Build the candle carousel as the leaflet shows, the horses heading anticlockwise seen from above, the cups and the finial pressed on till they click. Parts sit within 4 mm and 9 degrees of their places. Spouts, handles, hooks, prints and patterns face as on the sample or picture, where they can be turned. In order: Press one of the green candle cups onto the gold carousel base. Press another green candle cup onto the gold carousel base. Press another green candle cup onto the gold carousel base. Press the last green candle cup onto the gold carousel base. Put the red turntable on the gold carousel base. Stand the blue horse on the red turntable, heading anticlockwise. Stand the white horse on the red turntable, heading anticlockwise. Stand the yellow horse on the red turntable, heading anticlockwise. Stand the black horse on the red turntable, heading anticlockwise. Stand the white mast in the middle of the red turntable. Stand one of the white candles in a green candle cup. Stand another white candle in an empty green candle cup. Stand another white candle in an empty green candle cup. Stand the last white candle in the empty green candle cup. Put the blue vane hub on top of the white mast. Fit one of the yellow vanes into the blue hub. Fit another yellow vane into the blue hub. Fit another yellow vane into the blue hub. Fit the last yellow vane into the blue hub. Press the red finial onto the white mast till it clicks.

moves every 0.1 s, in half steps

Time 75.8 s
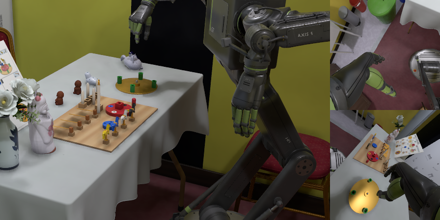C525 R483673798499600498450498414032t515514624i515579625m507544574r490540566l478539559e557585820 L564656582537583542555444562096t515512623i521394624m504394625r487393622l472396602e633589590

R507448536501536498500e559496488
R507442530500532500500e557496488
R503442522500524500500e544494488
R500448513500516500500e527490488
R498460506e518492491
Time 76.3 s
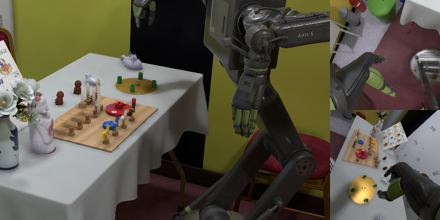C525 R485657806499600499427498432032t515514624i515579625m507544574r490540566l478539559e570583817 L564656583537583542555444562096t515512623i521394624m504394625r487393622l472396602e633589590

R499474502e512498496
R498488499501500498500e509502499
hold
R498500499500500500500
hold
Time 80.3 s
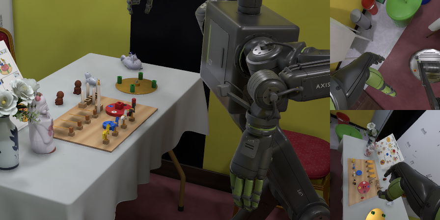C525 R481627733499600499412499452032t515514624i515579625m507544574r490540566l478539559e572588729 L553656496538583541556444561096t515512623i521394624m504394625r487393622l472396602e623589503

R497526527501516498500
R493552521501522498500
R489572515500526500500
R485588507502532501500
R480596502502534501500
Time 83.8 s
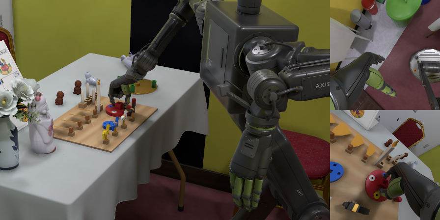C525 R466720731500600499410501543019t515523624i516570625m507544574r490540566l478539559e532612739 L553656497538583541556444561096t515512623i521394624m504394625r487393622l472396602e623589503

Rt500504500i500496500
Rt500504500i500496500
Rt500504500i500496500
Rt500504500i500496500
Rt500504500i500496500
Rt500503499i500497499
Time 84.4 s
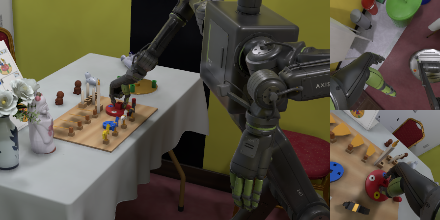C525 R466719731500600499410501543011t515529624i515564625m507544574r490540566l478539559e532612739 L553656497538583541556444561096t515512623i521394624m504394625r487393622l472396602e623589503

Rt500510497i501490497m500500498r500501498l501500499
Rt501516495i502484495m500500497r500500497l501500497
Rt501518494i502483494m500500497r500500497
Rt502519494i503482493m500500497r500500497l501500497
R498496499t502520493i504480492m500500497r500500497
R498494499t502521493m500500497r500500497l500501498
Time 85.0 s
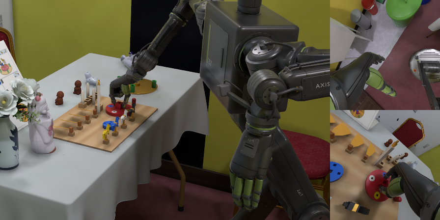C525 R466719731500600499410501543009t515530624i516563625m507544569r490540561l479539555e532612739 L553656497538583541556444561096t515512623i521394624m504394625r487393622l472396602e623589503

R500490500m500500497r500500497l500500498
R500484500m500500497l500500498
R498476499m500500497r500501497l500501498
R499470497t503521493m500500497
R499464497
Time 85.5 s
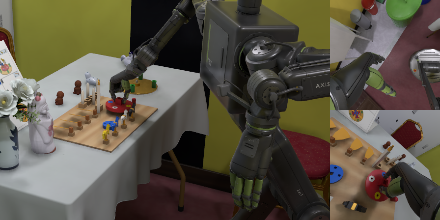C525 R466714731500600499410501543009t515530624i517563625m507544564r490541557l479541552e536610739 L553656497538583541556444561096t515512623i521394624m504394625r487393622l472396602e623589503

R500460500m500501498r499501499l500501499
R504462501
R509466505500496500500
R521468512500488500500r500502499
R533466515500478500500
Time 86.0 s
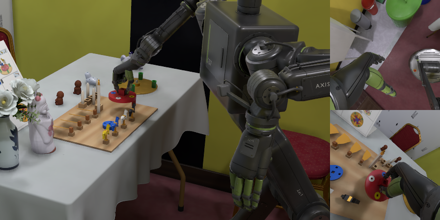C525 R469705733501600499407501538009t515530624i517563625m507545562r490543556l478542551e544605739 L553656497538583541556444561096t515512623i521394624m504394625r487393622l472396602e623589503

R538466517500470500500
R541468516500466500500
R541468516500464500500
R537464515500464500500
R528456510501464498500t504521493
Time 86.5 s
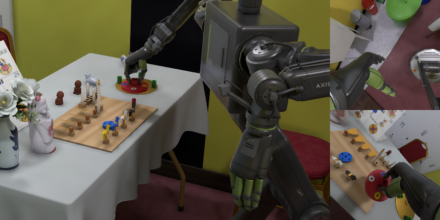C525 R480696738500600500400500507009t515530624i517563625m507545562r490543556l478542551e552591736 L553656497538583541556444561096t515512623i521394624m504394625r487393622l472396602e623589503

R518450504501464498500
R504448495498464499500
R490450486498464499500
R474460476500464500500
R459470471500464500500
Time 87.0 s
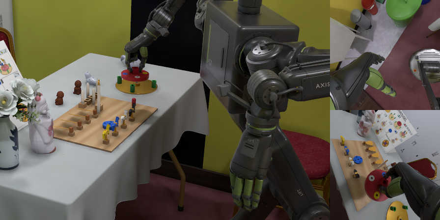C525 R478684735501600500404501473010t516530624i517563625m507545562r490543556l478542551e544576731 L553656497538583541556444561096t515512623i521394624m504394625r487393622l472396602e623589503

R450482468498472499500
R446486467498482499500
R456482474500492500500
R468474483
R482472490
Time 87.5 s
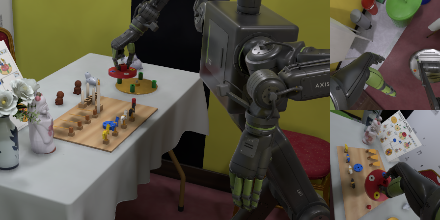C525 R468679728501600500408501462010t516530624i517563625m507545562r490543556l478542551e534573729 L553656497538583541556444561096t515512623i521394624m504394625r487393622l472396602e623589503

R493476496
R496486499
R498494499
hold
Rt503522492i501481493
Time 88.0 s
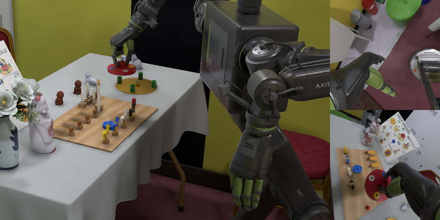C525 R467676728501600499408501462010t516530624i517563625m507545562r490543556l478542551e534570728 L553656497538583541556444561096t515512623i521394624m504394625r487393622l472396602e623589503

hold
hold
B499497500
B497491500
R499500502500498500500t501520493 B494482500
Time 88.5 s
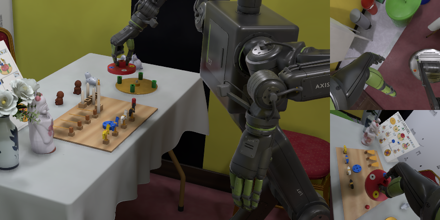C525 R467676729501600500408501462009t518530624i515563625m507545562r490543556l478542551e534570729 L553657497538583541556444561096t515512623i521394624m504394625r487393622l472396602e623589505

B490473501
B487463501
B485456501
B483449501
B481445501
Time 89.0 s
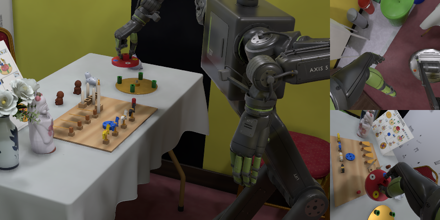C525 R469677754501600500408501461009t518530624i515563625m507545562r490543556l478542551e536571751 L556656523538583541556444561096t515512623i521394624m504394625r487393622l472396602e626589526

B479442501
B479440502
B479439502
B479440501
Rt500520493 B480444501
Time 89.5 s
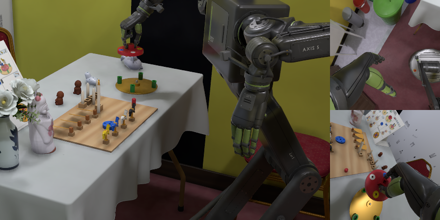C525 R473677788501600499408501460009t517530624i515563625m507545562r490543556l478541551e539571785 L560656557538583541556444562096t515512623i521394624m504394625r487393622l472396602e630589561

B482448501
B484453501
B486460501
B489469501
B492477501
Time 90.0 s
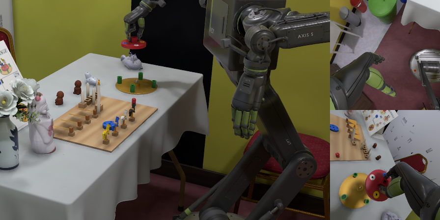C525 R474677811501600499408500460009t517530624i515563625m507545562r490543556l478542551e541570809 L563656581538583541555444562096t515512623i521394624m504394625r487393622l472396602e633589586

B496486500
hold
Rt500520493i504480492
hold
hold
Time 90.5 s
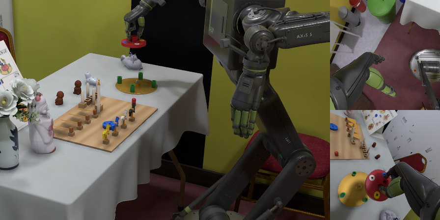C525 R474676812501600500408501460009t515531624i517564625m507545562r490543556l478542551e541570813 L563657581538583542555444561096t515512623i521394624m504394625r487393622l472396602e633589589

hold
hold
hold
hold
hold
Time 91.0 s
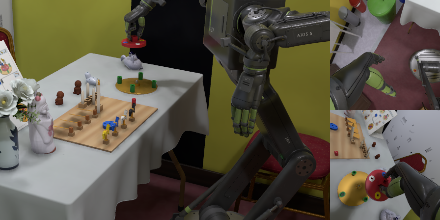C525 R474677813501600499408501460009t515531624i517564625m507545562r490543556l478542551e541571813 L563656582538583541555444562096t515512623i521394624m504394625r487393622l472396602e633589590

R499488497
R497476497500496500500
R494458494500488500500
R490448492500480500500
R485448489500472500500
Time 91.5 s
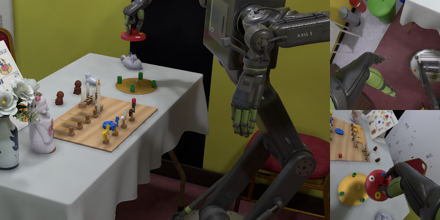C525 R473668812500600500413500450009t515531624i517564625m507545562r490543556l478542551e541566810 L563656582538583541555444562096t515512623i521394624m504394625r487393622l472396602e633589590

R483456482500466500500
R484472478501464498500
R489490475501466498500t503520493
R495510477500466500500
R501526479498464499500
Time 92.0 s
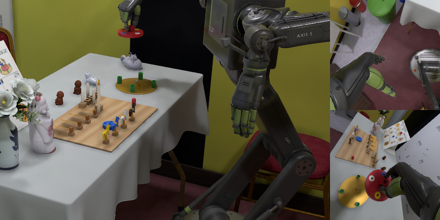C525 R471664806501600500431501427009t515531624i517564625m507545562r490543556l478542551e536565809 L563656582538583542555444562096t515512623i521394624m504394625r487393622l472396602e633589590

R506536483498462499500
R507538485500462500500
R508538490500462500500
R509538492500460500500
R509538492500460500500
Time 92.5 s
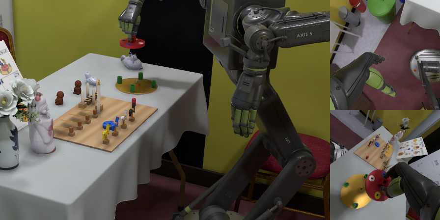C525 R473675803501600500466500406009t515531624i517564625m507545562r490543556l478542551e530575814 L563656582538583542555444562096t515512623i521394624m504394625r487393622l472396602e633589590

R511538493500462500500
R510538495500462500500t504520493
R510538495500462500500
R510538497500462500500
R507538498500462500500
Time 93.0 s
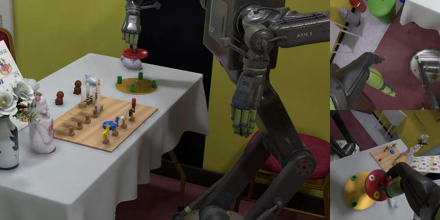C525 R476685802501600500497500400009t517530624i517563625m507545562r490543556l478542551e525586817 L563656582538583542555444562096t515512623i521394624m504394625r487393622l472396602e633589590

R507538498500462500500
R509540499500462500500
R510540497501460498500
R508540496501460498500
R505540498500462500500
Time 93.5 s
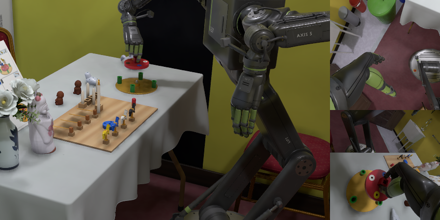C525 R478698802501600500537499407009t517530624i517563625m507545562r490543556l478542551e523602820 L563656582538583542555444562096t515512623i521394624m504394625r487393622l472396602e633589590

R506544500500464500500e533630513
R505550504502470501500e535638503
R502554501502476501500e517612489
R501542498502484501500
R498526495
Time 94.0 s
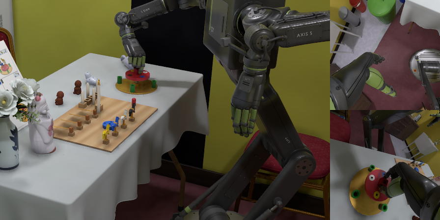C525 R480710803500600500557500418009t517530624i517563625m507545562r490543556l478542551e529631820 L563656582538583541555444562096t515512623i521394624m504394625r487393622l472396602e633589590

R497512497
R499502497500500500500
hold
hold
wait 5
R500498500
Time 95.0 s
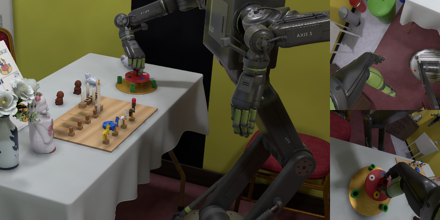C525 R479711802500600500557500418009t517530624i517563625m507545562r490543556l478541551e528632819 L563656582538583542555444562096t515512623i521394624m504394625r487393622l472396602e633589590

R499500502497500501500
R497504503
R497506501497500501500
R498508499
R500508500
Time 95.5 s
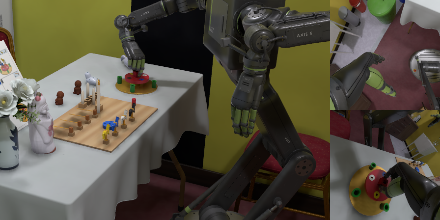C525 R479713803499600498557499418009t517530624i517563625m507545562r490543556l478541551e528634819 L563656582538583541555444562096t515512623i521394624m504394625r487393622l472396602e633589590

R498508499
R498508499
R499508497
R501508498
R501508498
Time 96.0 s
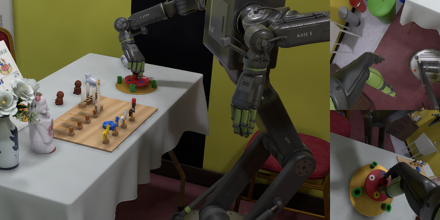C525 R479716803499600498557499418009t517530624i517563625m507545562r490543556l478542551e528636818 L563656582538583542555444562096t515512623i521394624m504394625r487393622l472396602e633589590

R500508500
R500508500
hold
R500498500
hold
hold
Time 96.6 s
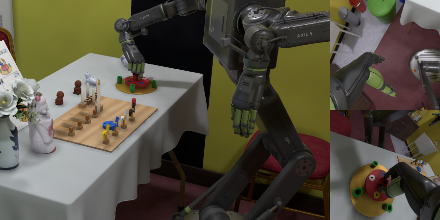C525 R479717803499600498557499418009t517530624i517563625m507545562r490543556l478541551e528637818 L563656582538583542555444562096t515512623i521394624m504394625r487393622l472396602e633589590

R499498497
hold
hold
Rt501515495i501485495
Rt500505499i500495499
Rt500499500i500501500
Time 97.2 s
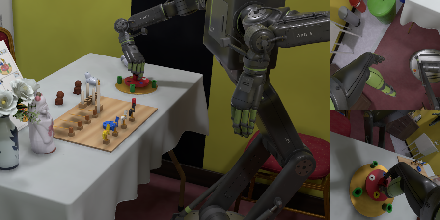C525 R479717803499600498557499418010t517530624i516564625m507545562r490543556l478541551e528637818 L563656582538583541555444562096t515512623i521394624m504394625r487393622l472396602e633589590

Rt500497500i501503500
Rt500496500i501505500
Rt499490500i500510500m500499505r500498504l500500503
Rt499492500i499507500m500498507r500499503l500499503
Rm499499508r500498506l501498506
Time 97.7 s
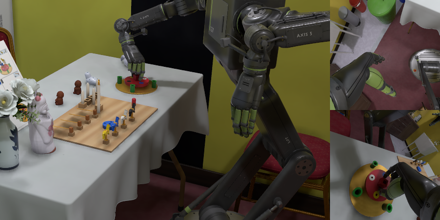C525 R479717803499600498557499418023t516520624i516574625m507544567r490542559l478541553e528637818 L563656582538583542555444562096t515512623i521394624m504394625r487393622l472396602e633589590

Ri499501500m499500506r500499504
Rm500500504r500500504l500500503
Rm500500503r500500502l500500502
Rr500500502
R500496500r500500502
R500492500r500500502l501500501
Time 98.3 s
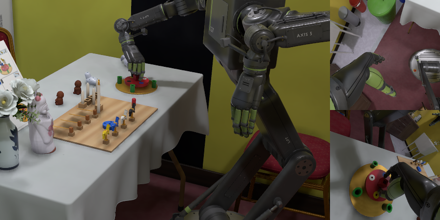C525 R479717803499600498557499418025t516519624i515574625m506544574r490541565l478539559e528637818 L563656582538583542555444562096t515512623i521394624m504394625r487393622l472396602e633589590

R500486500r500499501
R500474500
R499466497
R494468485
R491476471
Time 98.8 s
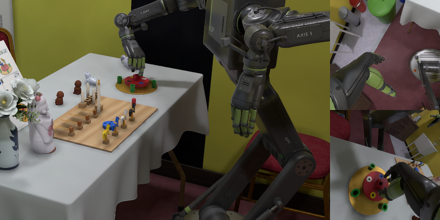C525 R479710802499600498557499418025t516519624i515574625m506544574r490540566l479539559e528632820 L563656582538583541555444562096t515512623i521394624m504394625r487393622l472396602e633589590

R485482451
R481486432
R477488412500498500500
R477490399500494500500
R480492392500490500500
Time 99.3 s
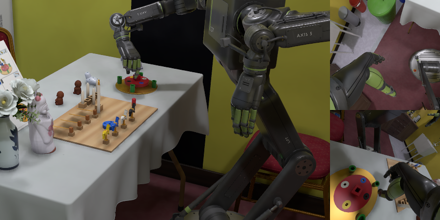C525 R474707782499600499559499419025t516519624i515574625m506544574r490540566l479539559e525638817 L563656582538583541555444562096t515512623i521394624m504394625r487393622l472396602e633589590

R482492390500486500500
R485492389500482500500
R487494388500480500500
R491494389500480500500
R491492389500480500500
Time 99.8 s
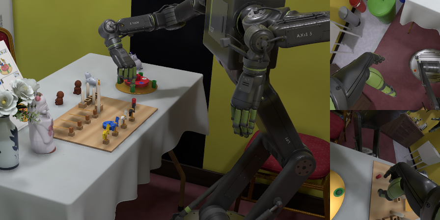C525 R471705752500600499571500430025t516519624i515574625m506544574r490540566l479539559e514652804 L563656582538583541555444562096t515512623i521394624m504394625r487393622l472396602e633589590

R493490390500482500500
R495490391500482500500e450540424
R496490389500480500500e446526423
R493490390498480499500e440510422
R492488392498480499500e437496424
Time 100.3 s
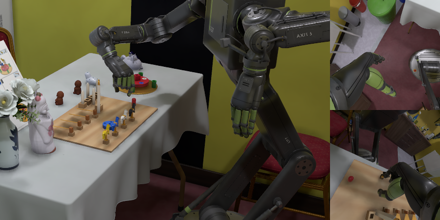C525 R469703722500600499583500444025t516519624i515574625m506544574r490540566l479539559e499659784 L563656582538583542555444562096t515512623i521394624m504394625r487393622l472396602e633589590

R493488390500480500500e440492416
R492488392500480500500
R494490392500482500500
R493494396500486500500e459482410
R494498407499488502500e465476416
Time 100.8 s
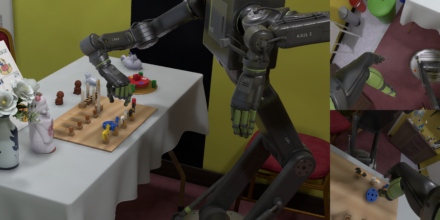C525 R468700692501600500591500459025t516519624i515574625m506544574r490540566l479539559e485657759 L563657582538583542555444562096t515512623i521394624m504394625r487393622l472396602e633589590

R494504424497492501500
R496510444
R496514467
R499514485
R501508496
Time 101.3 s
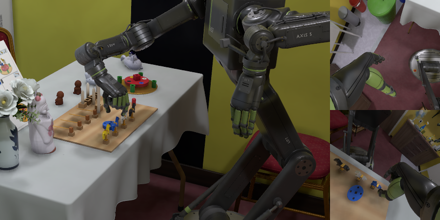C525 R467703678500600500593500463025t516519624i515574625m506544574r490540566l479539559e483655746 L563657582538583542555444562096t515512623i521394624m504394625r487393622l472396602e633589590

R502502501
hold
hold
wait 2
R502498505
hold
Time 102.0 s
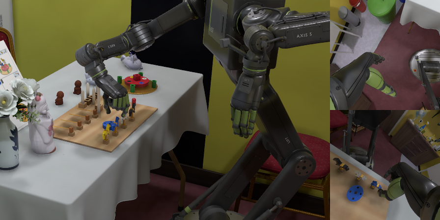C525 R467704679500600499593500462025t516519624i515574625m506544574r490540566l479539559e483655746 L563657582538583542555444562096t515512623i521394624m504394625r487393622l472396602e633589590

hold
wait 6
R501506503500498500500t499504500i499496500
R499516502
R500528500t500504500i500496500
R500534500t500503500i500496500
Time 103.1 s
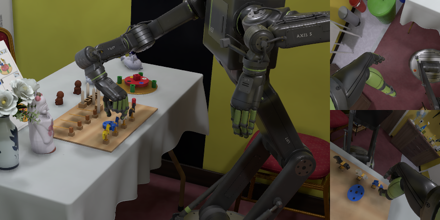C525 R467706679500600499593500463021t515522624i515572625m506543574r490540566l479539559e484656745 L563657582538583542555444562096t515512623i521394624m504394625r487393622l472396602e633589590

R501534503t500503500i500496500
R501528503t500503500i500496500
R501516503t500503500i500496500
R501506503t500503500i500496500
Rt500503500i500496500
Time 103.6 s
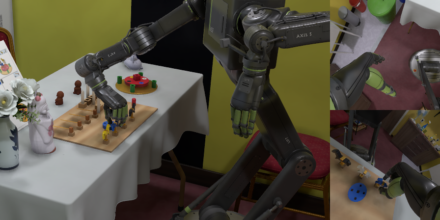C525 R467714678500600500593500463013t515527624i515566625m506543574r490540566l479539559e485658744 L563657582538583542555444562096t515512623i521394624m504394625r487393622l472396602e633589590

Rt500498500i500495500
Ri500495500
Ri501495500
Ri501495500
Ri500495500
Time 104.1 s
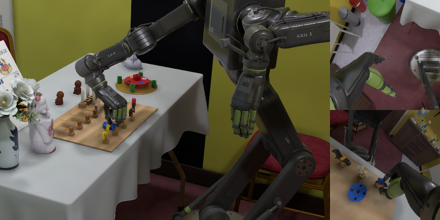C525 R467714678500600499593500463011t515525624i516559625m506544574r490540566l479539559e485658744 L563657582538583542555444562096t515512623i521394624m504394625r487393622l472396602e633589590

Ri500495500
Ri500495500
Rt500502500i500497499
Rt500507499i501494497m500500499r500500499l500500499
Rt501511498i502491496m500500497r500500497l500500497
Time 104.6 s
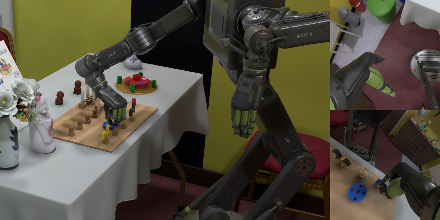C525 R467714678500600499593500463006t515527624i516553625m506544574r490540566l479539559e485658744 L563657582538583542555444562096t515512623i521394624m504394625r487393622l472396602e633589590

Rt501511498i502489496
Rm500500497r500500497l501500497
Rt501510498i502488496m500500497r500500497
Rt501511497i502487495m500500497r500500497l501501498
R499496502m500500497r500500497l500500498
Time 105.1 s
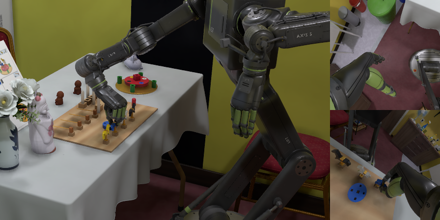C525 R467714678500600499593499463003t515530624i517552625m506544569r490540561l479540555e485658744 L563657582538583542555444562096t515512623i521394624m504394625r487393622l472396602e633589590

R499494502m500500497l500500498
R499488502m500500497r500501497l500500498
R499480502m500500497l500501498
R501476503
R501470503t501512497m500501498r499501499l500501499
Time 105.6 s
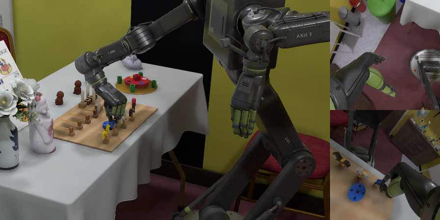C525 R467710679500600500593500463003t515530624i517552625m506544564r490541557l479541552e484657745 L563657582538583542555444562096t515512623i521394624m504394625r487393622l472396602e633589590

R502464501
R501458503
R502458511r500502499l500501499
R503458522
R505460540500502500500
